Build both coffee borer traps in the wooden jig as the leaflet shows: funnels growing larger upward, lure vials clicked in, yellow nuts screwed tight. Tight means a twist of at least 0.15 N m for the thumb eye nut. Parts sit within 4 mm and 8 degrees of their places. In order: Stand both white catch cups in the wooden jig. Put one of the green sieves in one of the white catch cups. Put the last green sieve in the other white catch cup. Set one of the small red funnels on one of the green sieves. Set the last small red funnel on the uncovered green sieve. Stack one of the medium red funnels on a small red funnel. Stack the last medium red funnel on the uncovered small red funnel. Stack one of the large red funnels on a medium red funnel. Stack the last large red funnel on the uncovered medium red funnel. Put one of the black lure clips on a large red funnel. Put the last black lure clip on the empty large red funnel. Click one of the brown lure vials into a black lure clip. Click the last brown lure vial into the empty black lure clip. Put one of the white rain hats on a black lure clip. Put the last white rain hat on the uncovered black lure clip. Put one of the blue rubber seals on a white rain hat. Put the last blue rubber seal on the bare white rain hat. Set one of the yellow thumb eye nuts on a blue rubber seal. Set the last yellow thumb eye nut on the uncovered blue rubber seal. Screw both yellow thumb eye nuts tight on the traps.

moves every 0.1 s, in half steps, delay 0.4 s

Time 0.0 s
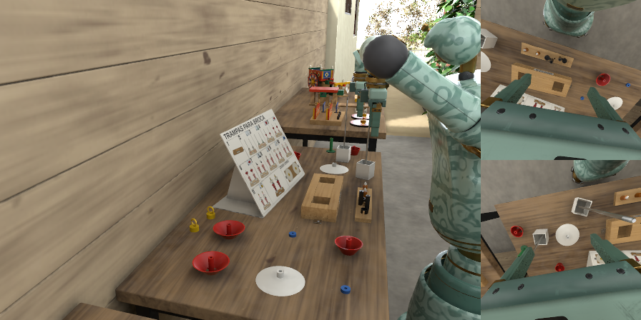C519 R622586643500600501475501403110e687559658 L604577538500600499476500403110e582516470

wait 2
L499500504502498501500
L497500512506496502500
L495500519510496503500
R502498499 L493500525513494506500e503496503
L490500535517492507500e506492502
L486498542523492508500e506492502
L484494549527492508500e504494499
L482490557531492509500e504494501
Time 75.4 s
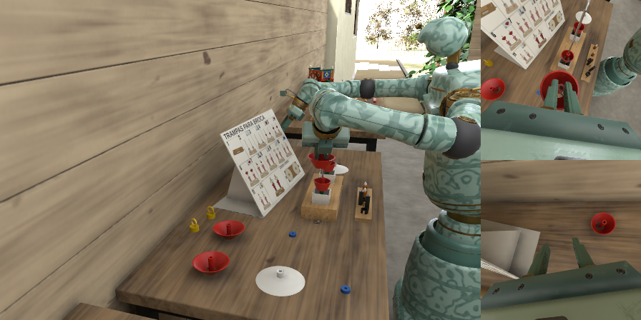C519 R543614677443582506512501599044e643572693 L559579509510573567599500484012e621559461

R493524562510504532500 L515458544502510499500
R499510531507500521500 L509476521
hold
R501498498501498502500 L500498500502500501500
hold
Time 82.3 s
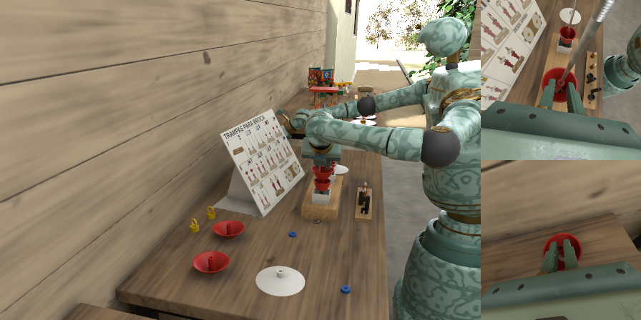C519 R532631706423560521526500597013e648586693 L568603541521573565595500469022e616566464

R532402518499456498500 L503516503
R515422519498468499500 L501512502
R506450514498480501500
R502476507499490502500
R499492502 L502498501
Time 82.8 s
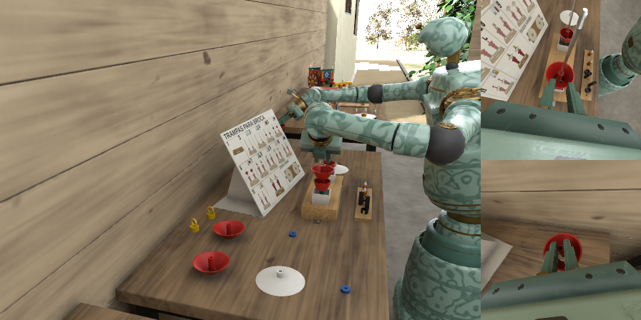C519 R546607709421560486482499598013e660574707 L566598535521573565595500469022e617565464

hold
hold
B500503500
B498510500
B496520500
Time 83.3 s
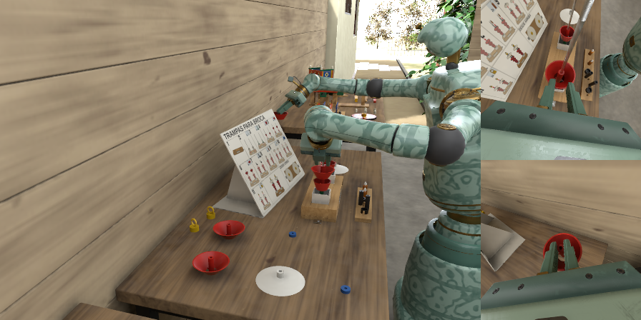C519 R547599711424560476469500595013e659571706 L566599536521573565595500469022e617565464

B493531500
B491540500
B490547500
B490551501
B489554501
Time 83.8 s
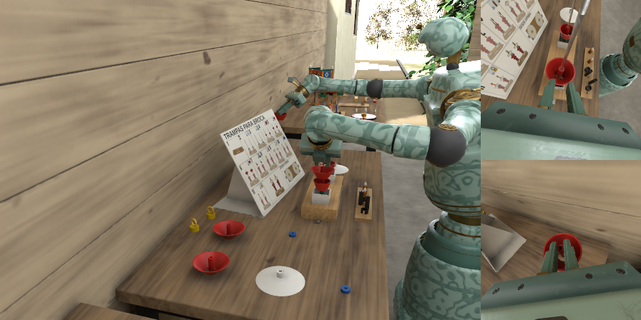C519 R547599706424560476469500595013e658571698 L565599530521573565595500469022e616565456

B489553500
B489551500
B490545500
B492537500
B494529500
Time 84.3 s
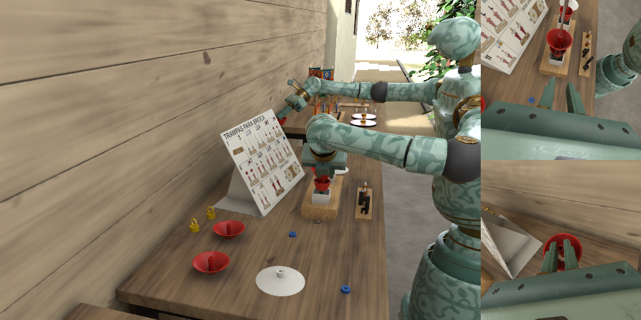C519 R543599679424560476469500595013e655571672 L562599503521573565595500469022e613565429

B496518501
hold
hold
hold
hold
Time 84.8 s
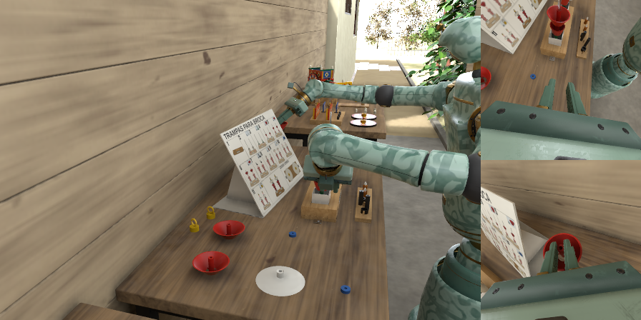C519 R541599659424560476469500595013e653571654 L560599483521573565595500469022e612565411

hold
hold
hold
hold
hold
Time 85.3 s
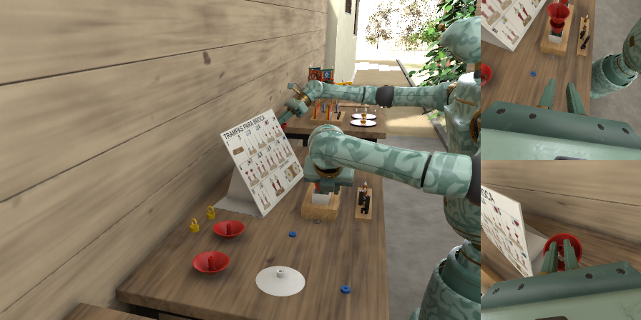C519 R541599658424560476469500595013e652571653 L560599482521573565595500470022e612565411

R524482496501496496500 L478508498500484500500
R549462489503492490500 L450518494500464500521
R568442467506484487500 L423528486499446502500
R575432440506478485500 L402536480498434501500
R570430416506472487500 L386540476498428501500
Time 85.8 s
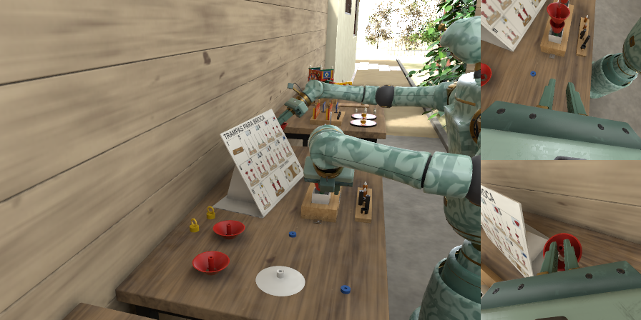C519 R542598658425561475468500595013e654571654 L559600482518573566596500473022e612565411

R558434400505470491500 L379542474498426501500
R546438390502468494500 L378542469499426502500
R539440386501466498500 L376540467499426502500
R530442382498464501500 L377540463499428502500
R522442379495464505500 L377542463499428504500
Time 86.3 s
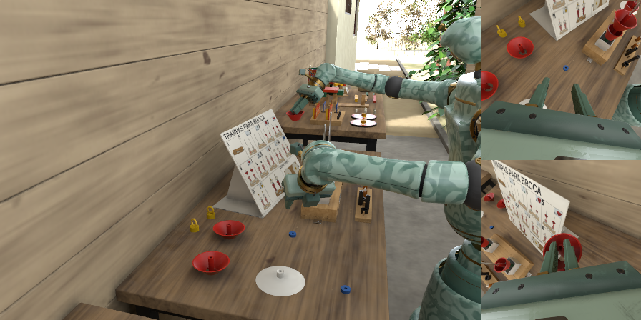C519 R559582642437569465451499587013e663562660 L533609478481574564596500529043e609568413

R515442380491462508500 L380544462499428504500
R511446382489464509500 L386540461499430504500
R506454404487470509500 L409534468499442504500
R503466432490476507500 L436526478499456504500
R502480465493486504500 L466512488499474504500
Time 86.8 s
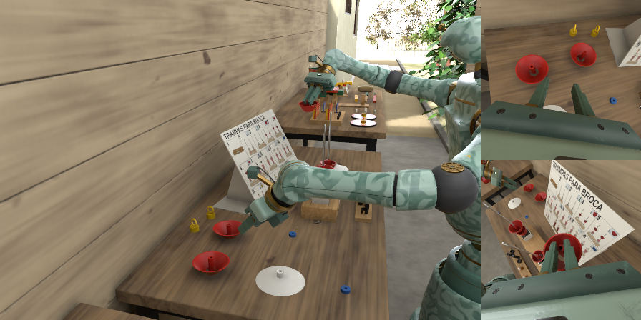C519 R565567612449567446427499568013e659557658 L501620469447574541560499580043e599574424

R502492486 L487502494
hold
hold
hold
hold
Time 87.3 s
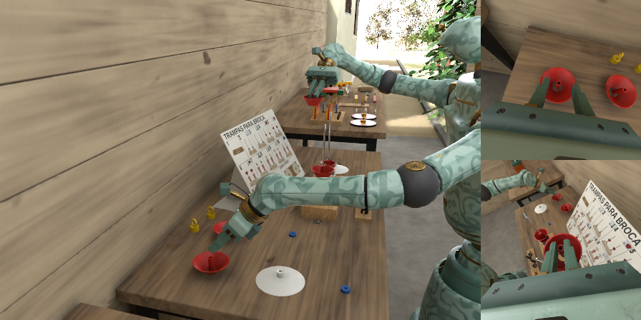C519 R566560596456560433416500555013e652557654 L486626464436573521531500595043e592577435

hold
hold
hold
R504500501
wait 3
R519500485 L495518505500500500484
R540500470 L488536507
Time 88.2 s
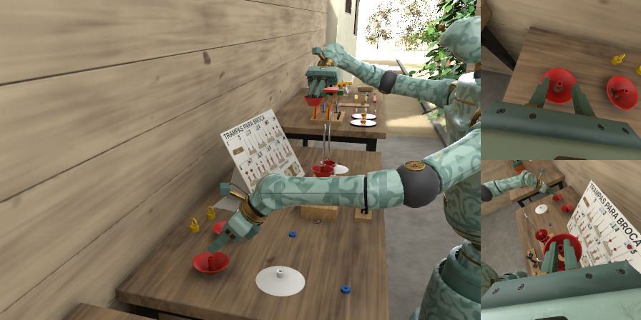C519 R566560597456560433416500555013e652557654 L486626464435573521531500595043e592577435

R551502460 L483546508
R553502461 L486544506
R545502467 L490538506
R532502474 L493528502
R519504485 L496516499
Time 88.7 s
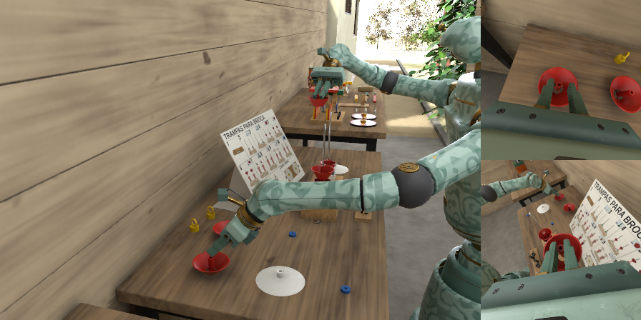C519 R572560591456560433417500555013e656558656 L483632465435573521531500595027e589580441

R510508493
R504510499
R502512501
R500512500
R501512498
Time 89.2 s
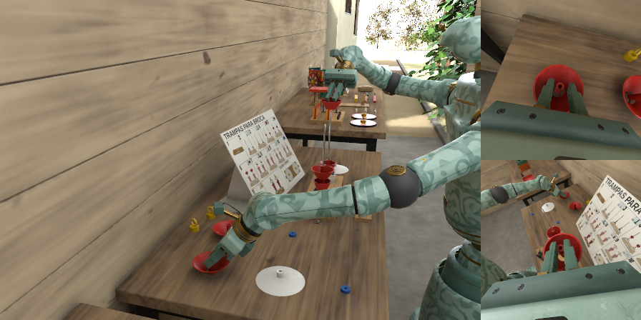C519 R580562586456560433417500555013e659559658 L481639466435573521531500595027e588583447

hold
R502508501
L500500500500500500482
hold
hold
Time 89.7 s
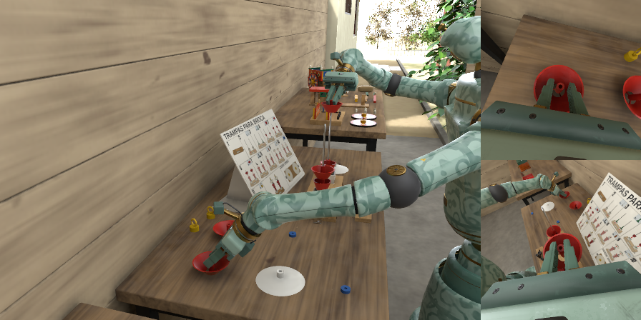C519 R580564586455559433416499555013e659561658 L482638466435573521531500595027e588583447

hold
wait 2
R501496498
R498486499
R490480507
R479482517
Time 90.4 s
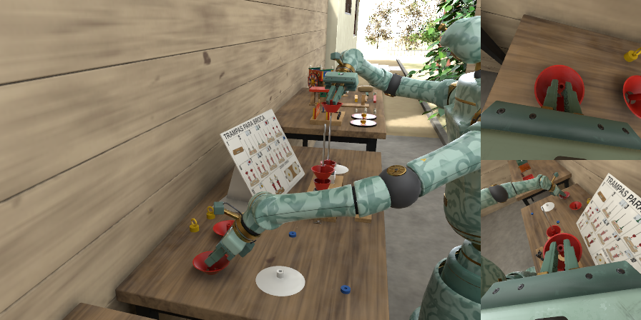C519 R580564586455559433417499555013e660561658 L482638466435573521531500595013e588583447

R462488531
R451494540
R449496542
R457496535
R476496520
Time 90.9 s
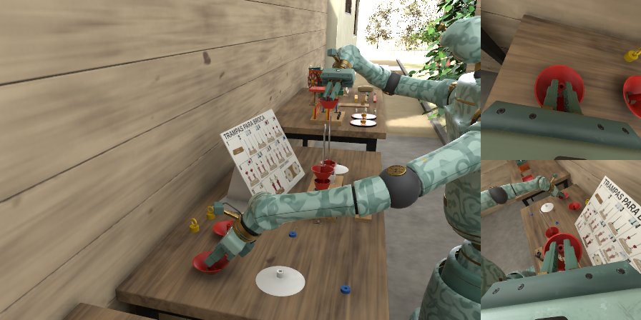C519 R575561589456560433416500555013e657559657 L482638466435573521531500595013e588583447

R491498508
hold
hold
hold
hold
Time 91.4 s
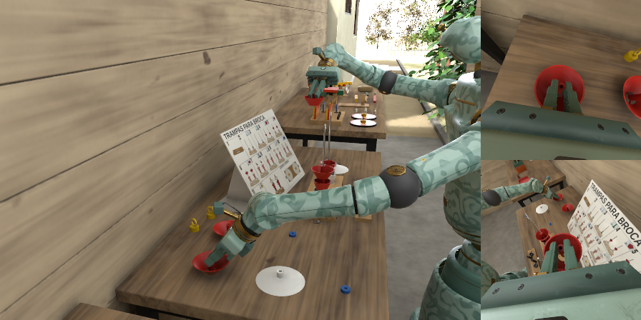C519 R566560596456560433416500555013e652557654 L481638466435573521531500595013e588583447

hold
R519500485
R538500469
R551502460e527500516
R553502459
R543502465
R532504474
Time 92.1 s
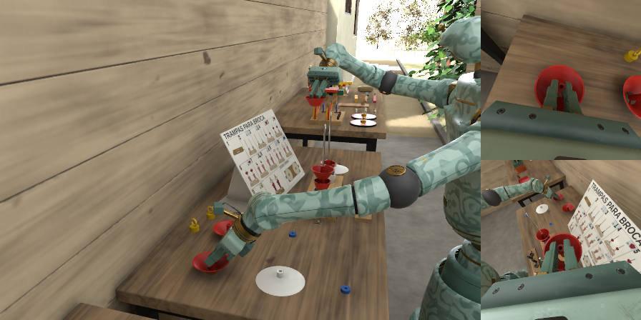C519 R570560593456560433416500555013e654558655 L481638466435573521531500595013e588583447

R518506487
R510508494
R503510497
R501512498
R500512500
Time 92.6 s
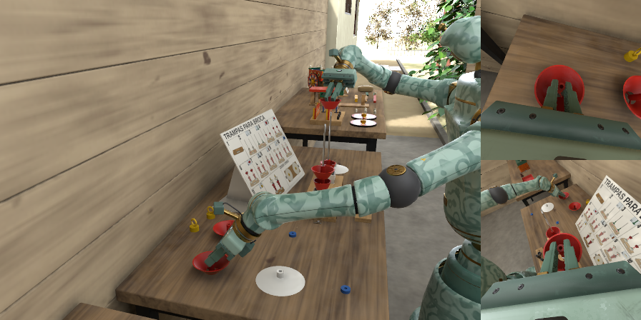C519 R579561586455560433417500555013e659558658 L482638466435573521531500595013e588583447

R502512501
hold
hold
hold
R502524501
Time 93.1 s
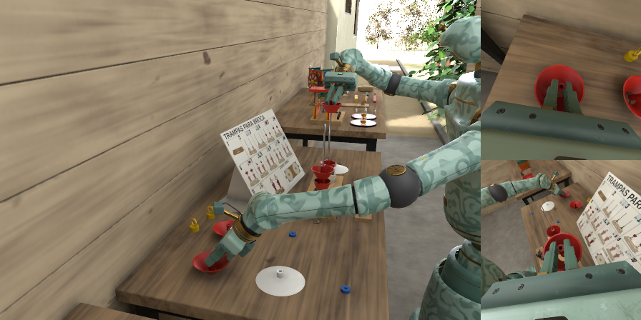C519 R579565585456560433416500555013e659560658 L481638466435573521531500595013e588583447

R502552501
R500578500
R500588500
R502596499
R502596501
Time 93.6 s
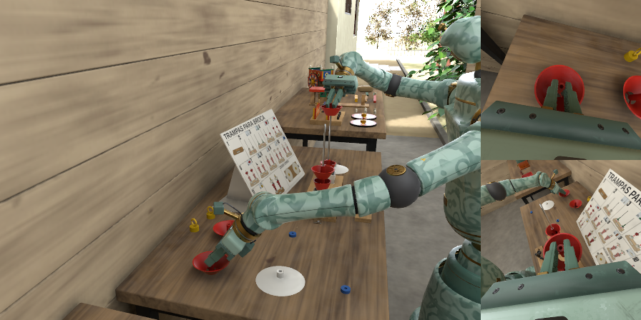C519 R580570585456560433416500555013e660563659 L481638466435573521531500595013e588583447

R502594501
R502586501
R502568499
R501548498
R500530500
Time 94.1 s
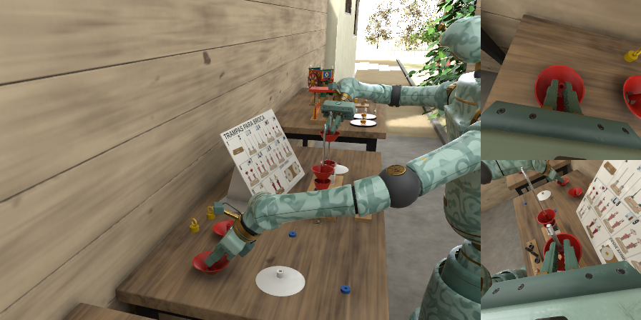C519 R579595585456560433416500555013e664574659 L481638466435573521531500595013e588583447

R502520501500502500510
R502510501
R502502501500500500500
R500500500
hold
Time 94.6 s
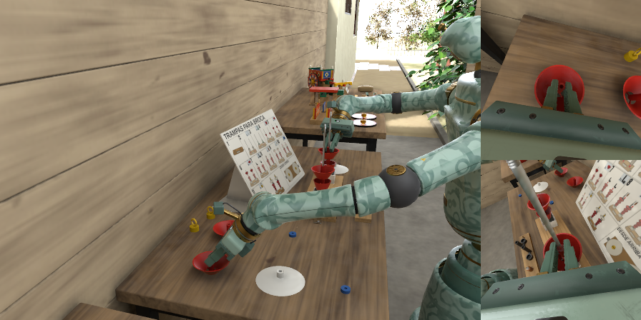C519 R579607585456560433417500555023e666580659 L481638466435573521531500595013e588583447

hold
hold
R509486513 L502476501
R518474526 L503452505500502500500
R526466534 L514434523501508498500
R527466537 L530432548500516494500
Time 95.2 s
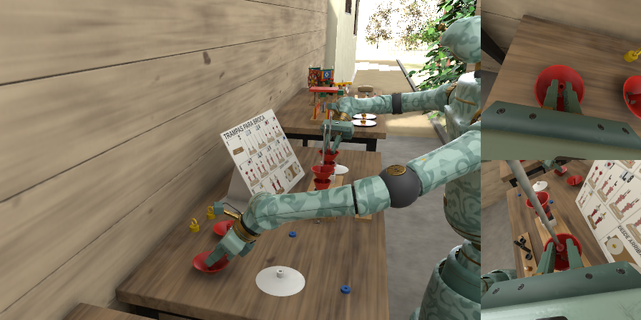C519 R579608585456560433417500555023e666580658 L481638466435573521531500595013e588583447

R525468536 L545430567496526491500
R522470531 L559426579496532491500e507456467
L566424583496534491500e508454471
R502498501e501492502 L570426582498534491500
L573428581498532493500
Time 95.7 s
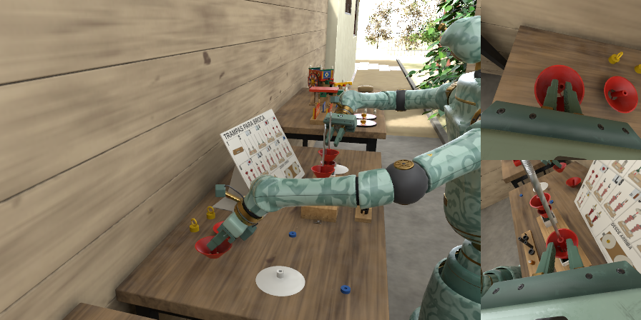C519 R584601593455560433417500555023e673576662 L486625472439575525538500592013e589575439

L575428580497532495500
L578426576499530496500
L578426576501530496500
L579426574501528498500
L579424574502526501500
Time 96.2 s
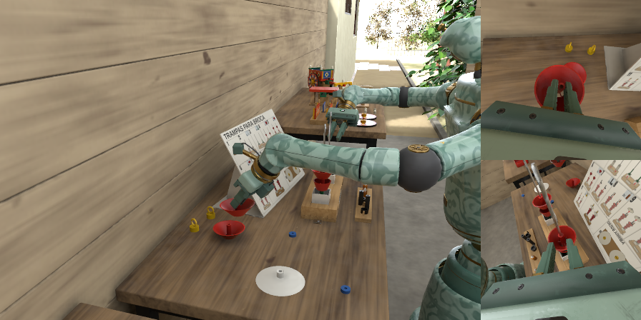C519 R586599595456560433416500555023e675574663 L503607493452579538563501578013e591565433

L579422572504524501500
L579420572506522502500
L580420570506520502500
L580418570508518502500
L578418570509514505500
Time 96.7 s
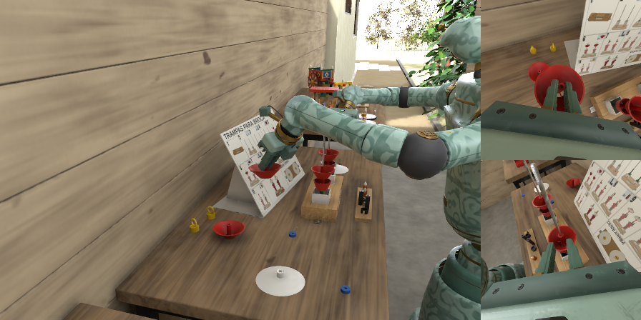C519 R586599595456560433416500555023e675574663 L524588512463580548580500560013e591558433

L573420564509510505500
L558434552508508502500
L542452537508506502500
L523474521
hold
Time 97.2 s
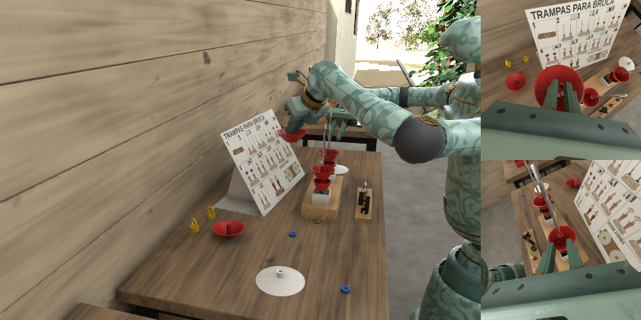C519 R586599595456560433417500555023e675574663 L544568529468576557588500548013e590551437

hold
hold
hold
hold
hold
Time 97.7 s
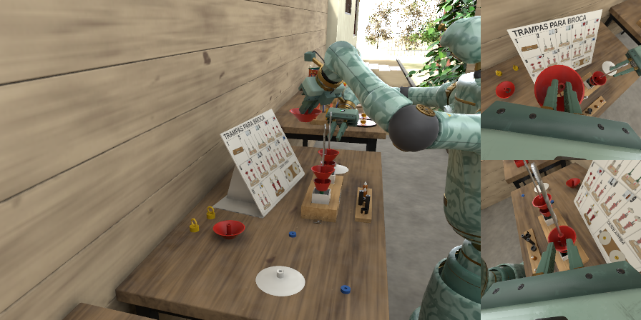C519 R586599595456560433417500555023e675574663 L551560536469573561589500545013e589549439

L522500510
L546502521
L560502530e497490510
L562502532e496488513
L554504528e497488512
L544506521
L528508512
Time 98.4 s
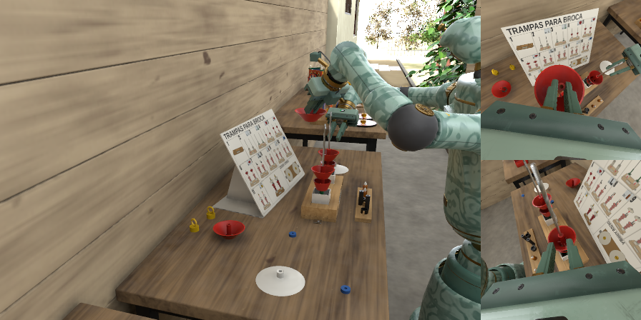C519 R586599595456560433417500555023e675574663 L559560540469573561589500545013e588548440

L513508506
L506510502
L502510501
L501512498
L501512498
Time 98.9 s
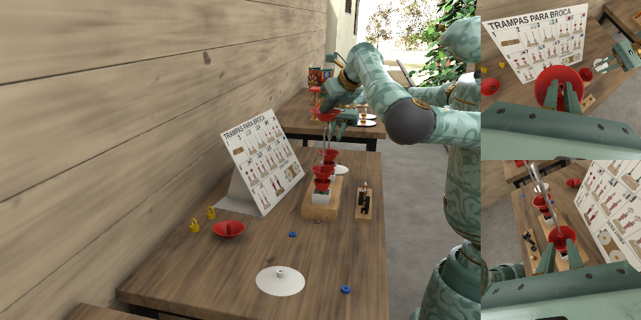C519 R586599595456560433417500555023e675574663 L568562544469573561589500545013e588546443

hold
L502502501
hold
hold
L501524498
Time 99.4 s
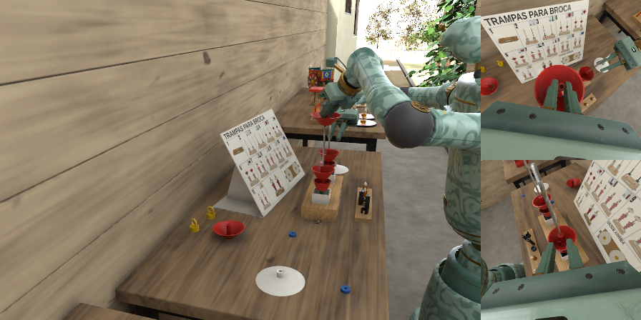C519 R586599595456560433417500555023e675574663 L568565544469573561589500545013e587548442

L501552498
L501578498
L502590501
L502594501
L502590499
L502570499
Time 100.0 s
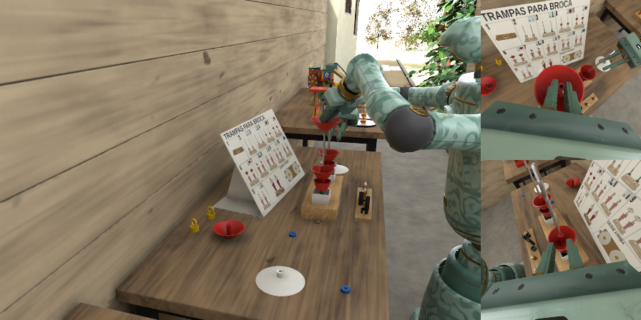C519 R586599595456560433417500555023e675574663 L568572544469573561589500545013e587553441

L502548499
L502530499
L501520498500500500514
L501512498500500500512
hold
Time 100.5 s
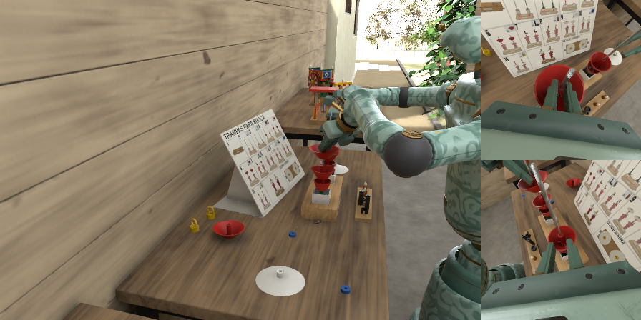C519 R586599595456560433417500555023e675574663 L568594544469573561589500545013e588564439

hold
hold
hold
L508482488
L514464473
